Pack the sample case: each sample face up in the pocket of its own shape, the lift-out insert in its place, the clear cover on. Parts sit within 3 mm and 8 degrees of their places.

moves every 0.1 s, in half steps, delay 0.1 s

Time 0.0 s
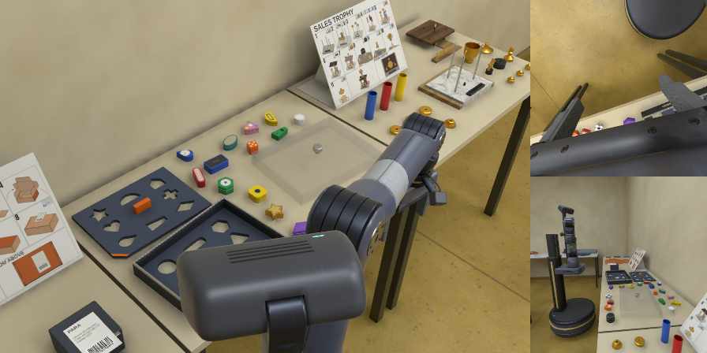C541 R580732475501600501422501437110e536662404

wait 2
Re500494500
Re502486502
R498502500e502478502
Re501472504
Re503468505
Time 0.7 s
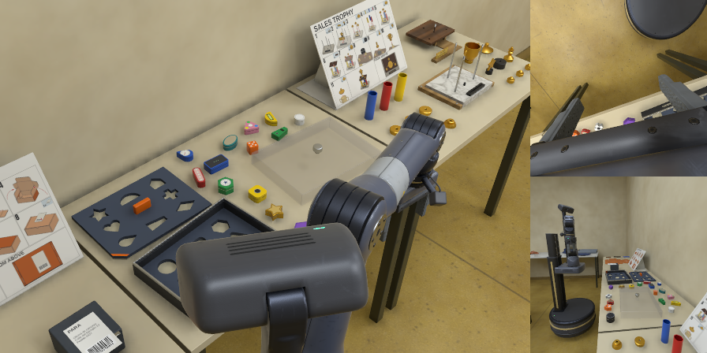C541 R580732476501600501422501437110e536658404

R500500498e505466507
Re505464507
Re505462507
Re506462510
Re506464510
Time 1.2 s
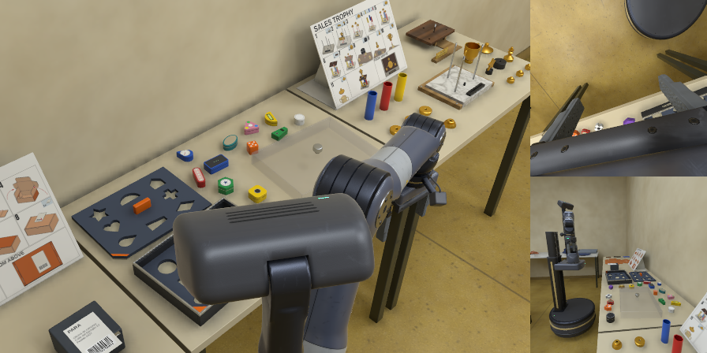C541 R580732475501600501422501437110e538648406

Re504468509
R498498500e505472507
Re505476507
Re503482505
R500498498
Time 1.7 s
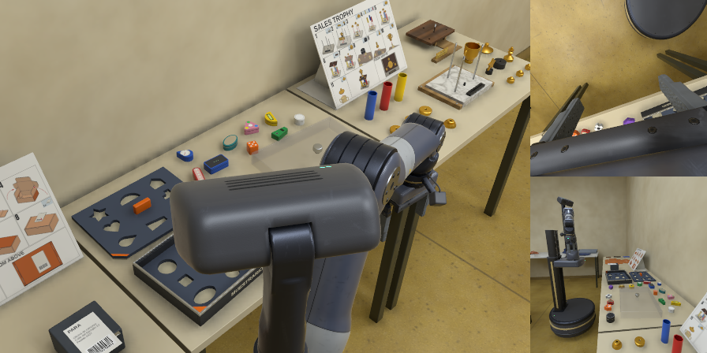C541 R580732476501600501422501437110e539641409

hold
R498496500
hold
hold
hold
B500499500
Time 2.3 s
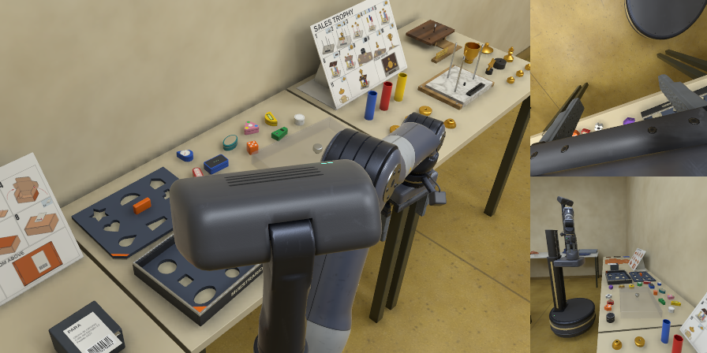C541 R580732476501600501422501437110e539640409

B502496500
B505490501
B508483502
B510477502
B513471502
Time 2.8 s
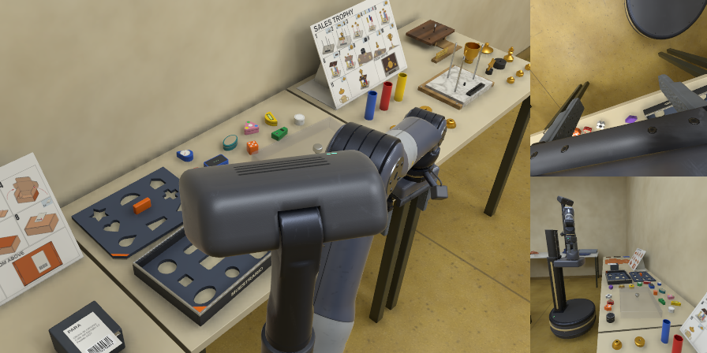C541 R582732482501600501422501437110e542640415

B515466502
B518460503
B520455504
B523451504
B524448504
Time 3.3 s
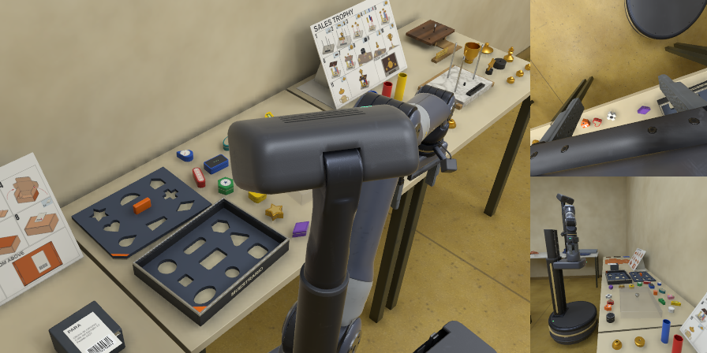C541 R592732505501600501423501436110e552640437

R500500500 B526444505
B527440505
B528438505
B529435505
B530435505
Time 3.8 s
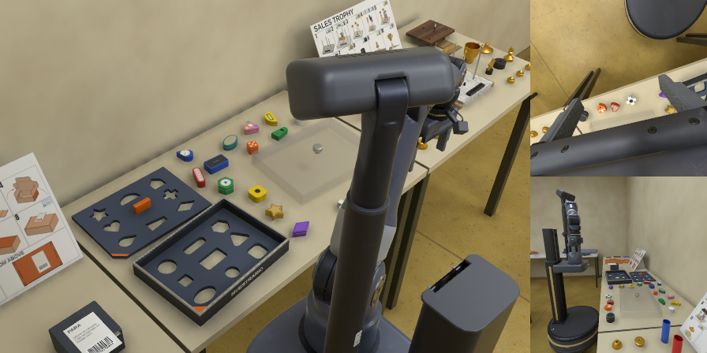C541 R606732538500600501424501434110e567640470

B530434505
B530433505
B530434505
B530436505
B529437506
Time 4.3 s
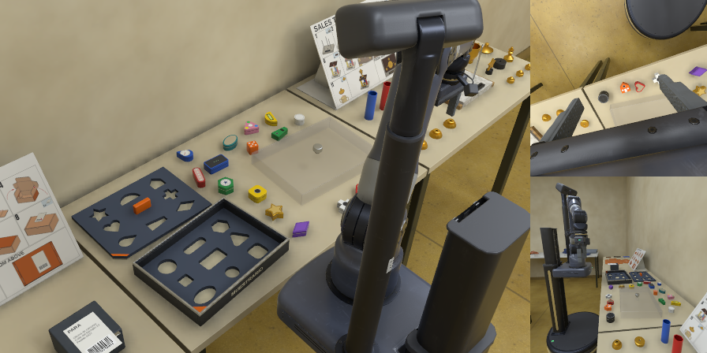C541 R620732575500600501426501433110e582640506

B528438505
B526442505
B525445504
B524448504
B522452504
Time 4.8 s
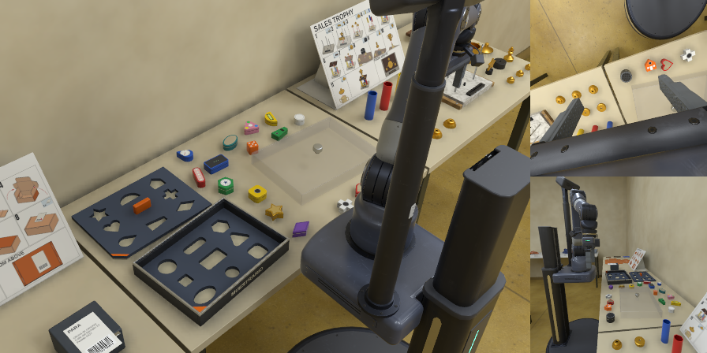C541 R631732607500600501427501432110e595640537

B519457504
B517462503
B515468502
B512473502
B509479502
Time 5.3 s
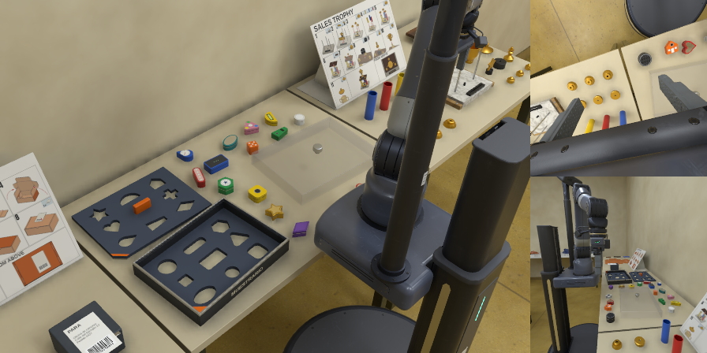C541 R638732628500600501428501431110e603640557

B507485501
B504492501
hold
hold
hold
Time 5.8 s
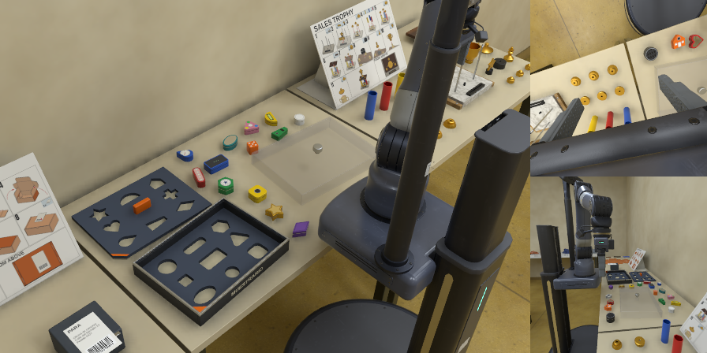C541 R639732632500600501428501431110e604640562

hold
E501501
E514511
E541532
E572556
E591571
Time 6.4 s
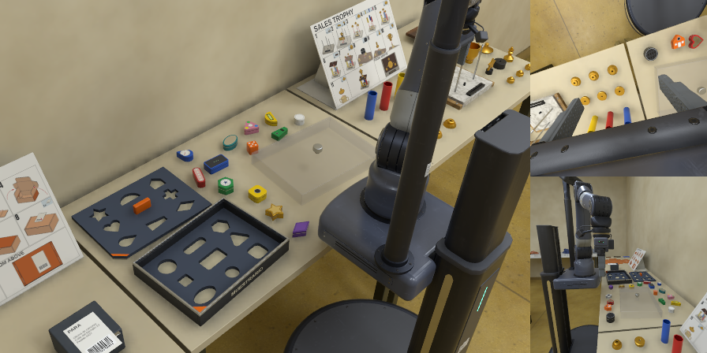C541 R639732632500600501428501431110e604640562

E589569
E564550
hold
hold
hold
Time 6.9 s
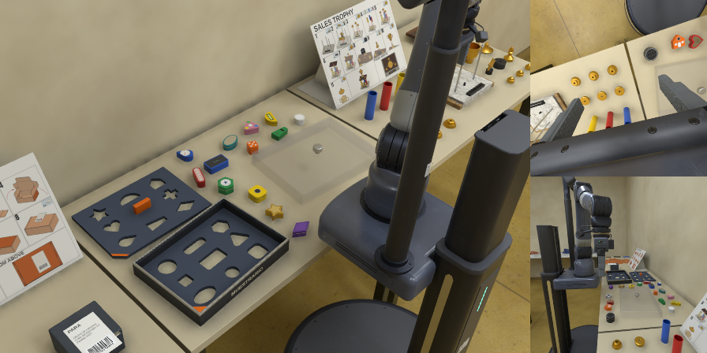C541 R639732632500600501428501431110e604640562

hold
hold
hold
R494528494500494500460
R487562490500486500460
R481590488500480500461
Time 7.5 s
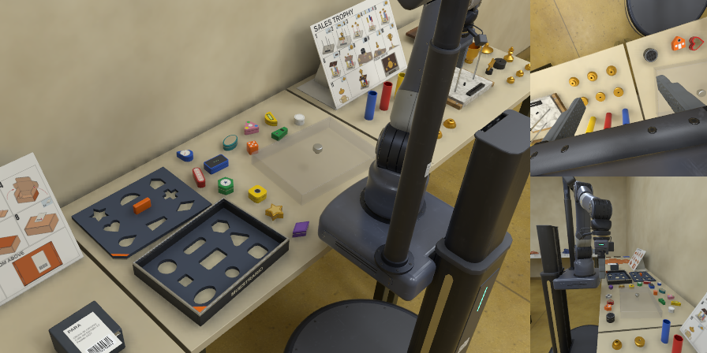C541 R638739631500600501432501427096e605641563

R480606483500476500500
R478616482500470500500
R478618485500468500500
R477618486500468500500
R477620486500466500500
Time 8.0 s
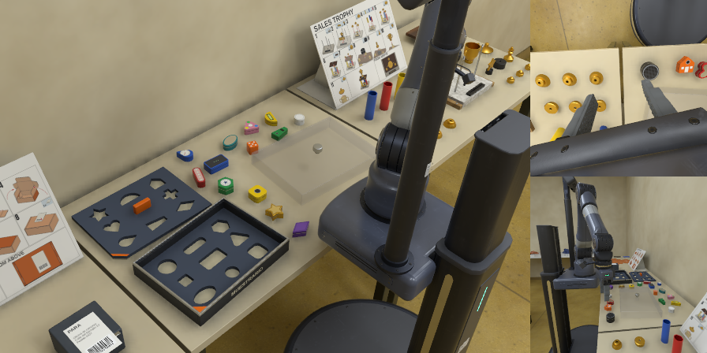C541 R632770627500600500454500411066e609648576

R476616485500466500500
R467612479500466500500
R444580469501468501500
R424542458501470501500
R433522463501478499500
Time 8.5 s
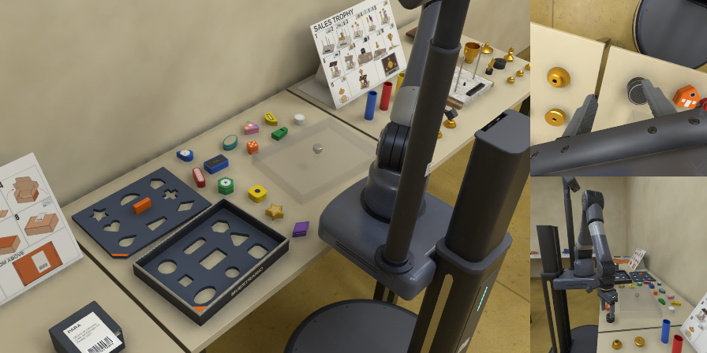C541 R620795620500600500483500401066e609658589

R453518474500486500500
R477510486
hold
R499498499500500500500
hold
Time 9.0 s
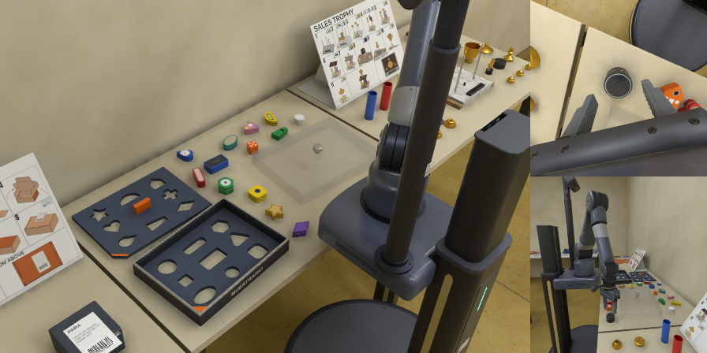C541 R614797617500600500489500401066e606658591

hold
R499514501
R496530504
R497540503
R500542500501500499500
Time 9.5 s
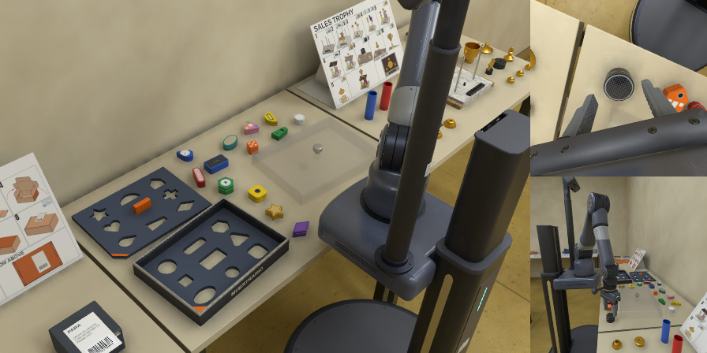C541 R613802617500600500489500401066e607662595

R500534497
R499522499
R500510500
hold
hold
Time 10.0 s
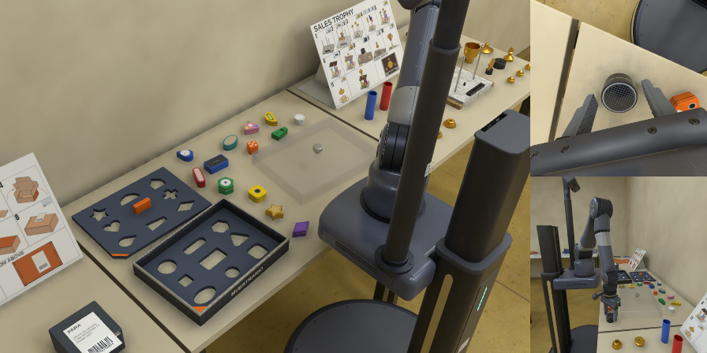C541 R613808617501600500489500401066e608667599

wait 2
R500500500500500500460
R500500500500500500460
R499500499500500500460
R499500499500500500460
R500500500500500500490
R500500500500500500490
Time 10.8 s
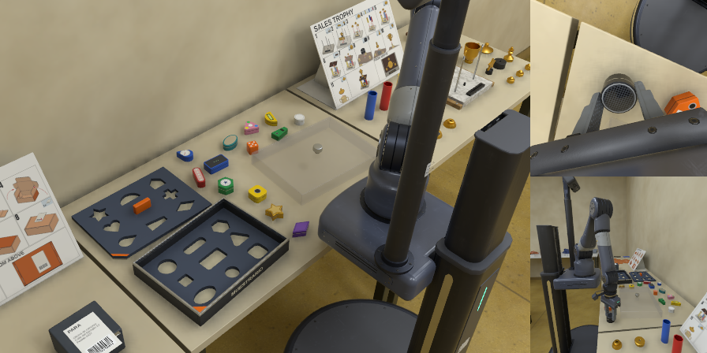C541 R613808617501600500489500401047e608667599

R500486500500500500490
R499462499
R490438493
R473418485
R444424471500498500500
R411454454
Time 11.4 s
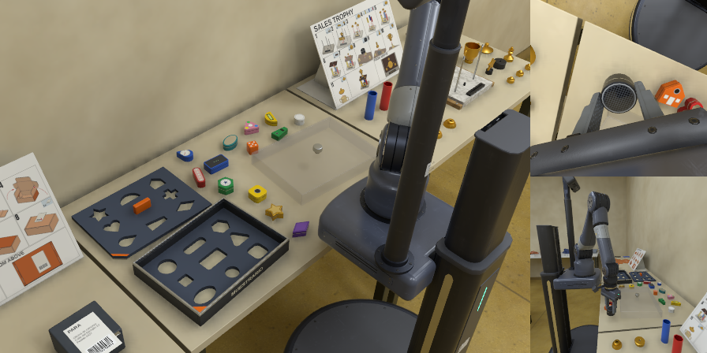C541 R609794615501600501489501401047e601654587

R394480443499496501500
R390492438
R390496436500498500500
R388498434500496500500
R391500434
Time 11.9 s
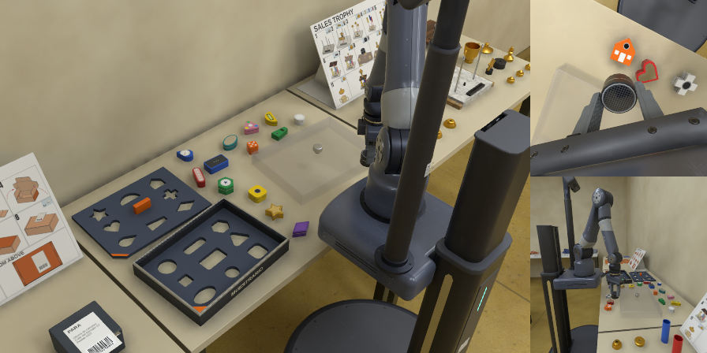C541 R580789600501600501492501400047e580648579

R394500434500496503500
R393500430
R393500430499496501500
R394500431499496501500
R393500430
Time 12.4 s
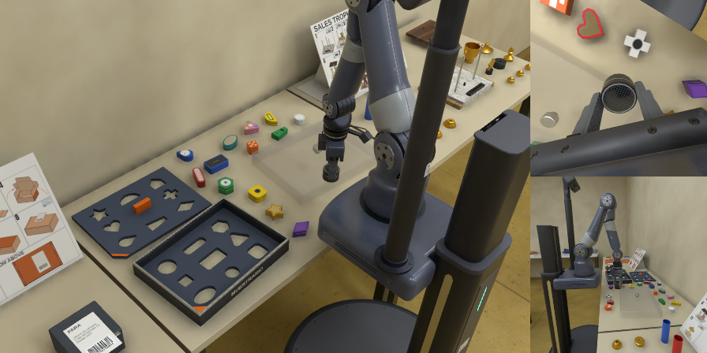C541 R551789581501600501496501400047e558647567

R394500431499496501500
R391502431
R393502430499496501500
R393500430
R393500430499496501500
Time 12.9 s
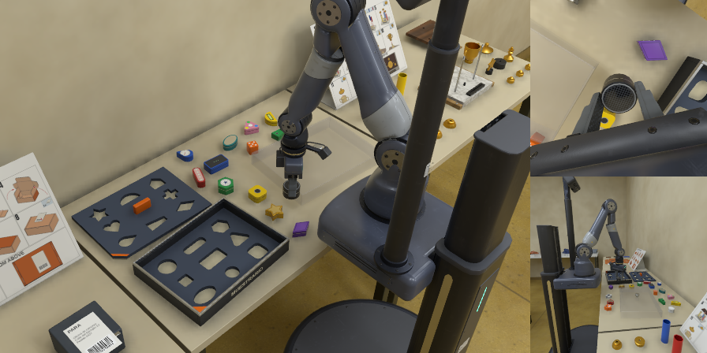C541 R522789562501600501499501400047e542650550

R393502430499496501500
R391500428499496501500
R393500430
R393500430499498501500
R393502430499496501500
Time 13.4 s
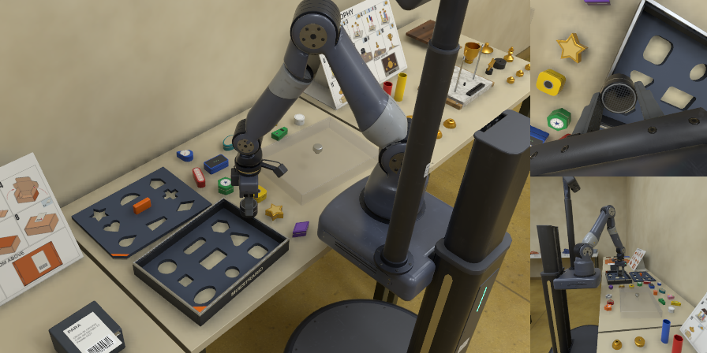C541 R493789543501600501502501400047e530656537

R391500428499496501500
R394500428499496501500
R398502430
R398506430500498503500
R410510438500498503500
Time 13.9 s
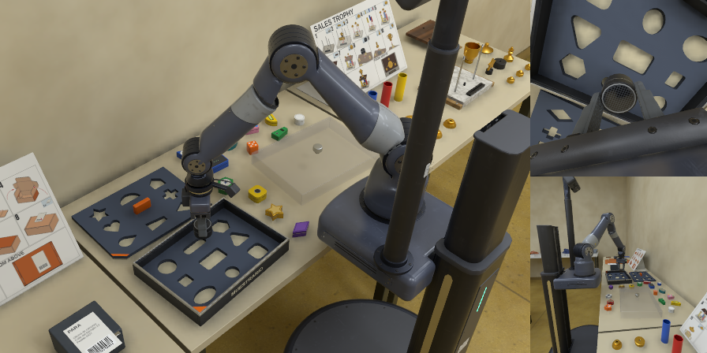C541 R464790523501600500505500400047e518669526

R424512449499498501500
R443516461499498501500
R467520477
R484516488
R496508496
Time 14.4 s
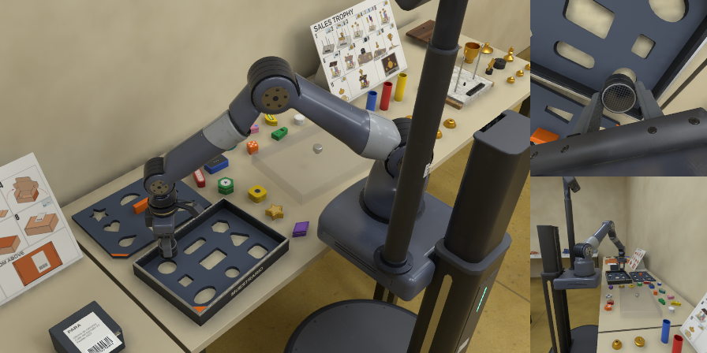C541 R448794512500600500507500400047e511680520

R500500500
hold
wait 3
R504496501
hold
hold
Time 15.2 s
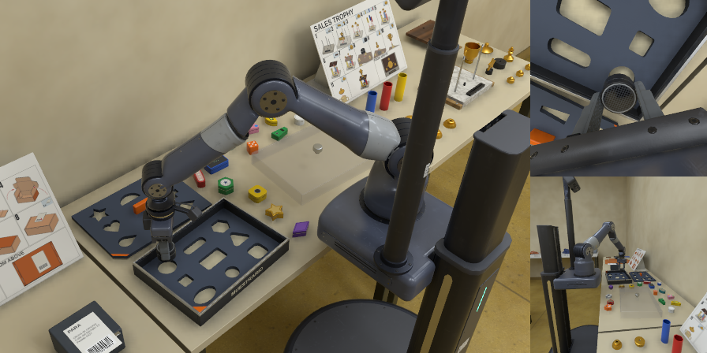C541 R448795512500600500507500400047e511680521

hold
R499510496
R497522492
R498536493
R501540499
R503534500
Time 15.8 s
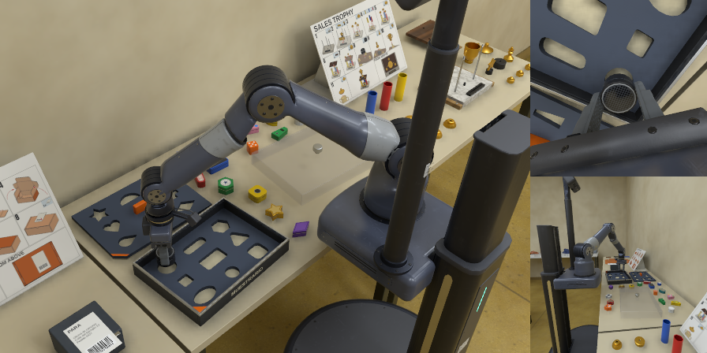C541 R447801511500600500507500400047e508685520

R503524500
R503518500
R501512501
R501506501
hold
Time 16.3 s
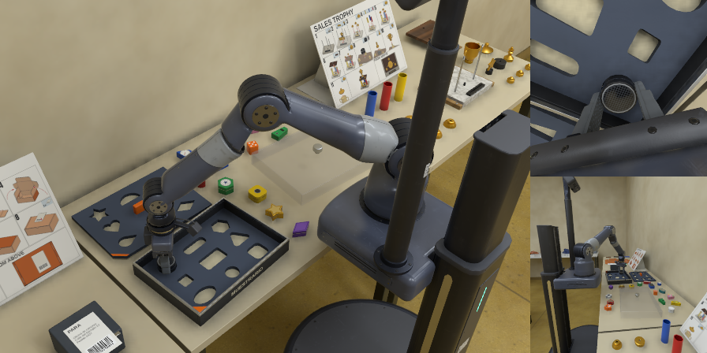C541 R447807511500600500507500400047e507688519

hold
R503500500501500501511
hold
hold
hold
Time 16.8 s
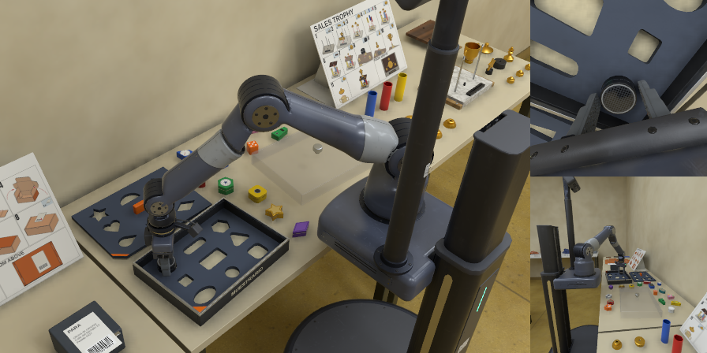C541 R447807511499600501507501400058e507688519

R501484501
R501462501
R507446521500496500500
R517442558500488500500
R524452590500482500500
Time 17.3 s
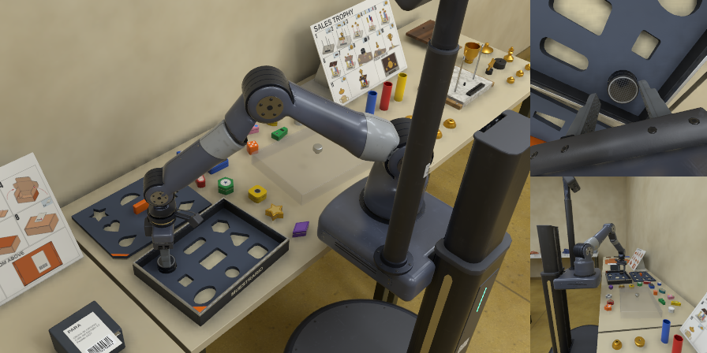C541 R448797516499600501511501401058e510680523

R530472613499478499500
R533488621499476499500
R535494622500474500500
R535496622500472500500
R535498622500472500500
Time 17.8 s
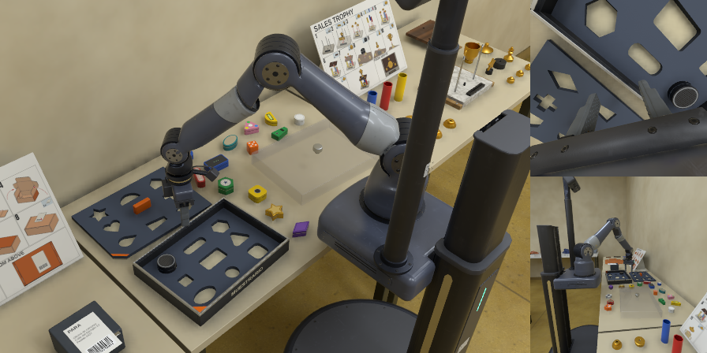C541 R457793549499600500533500406058e515673541

R533500621501472499500
R532498622503472500500
R532498622501472501500
R535498622500472500500
R533498621500470500500
